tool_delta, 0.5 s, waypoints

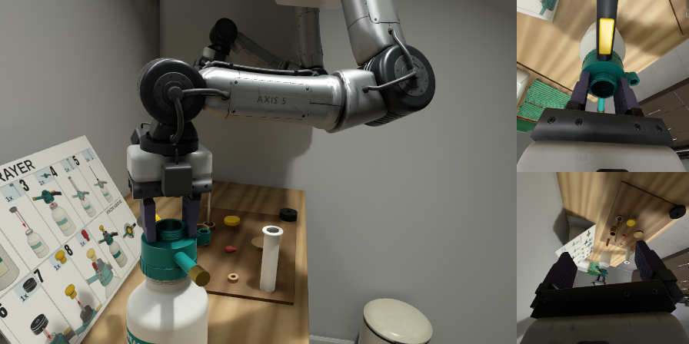R -142 75 1113, -16 91 -39, 92 28 29, 94. L -101 210 429, 0 100 0, 90 0 43, 41. Base. Camera 450, 2 29 96, 100 -8 0

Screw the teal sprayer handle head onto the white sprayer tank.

R500500500 L501501512500500500489 B500500500
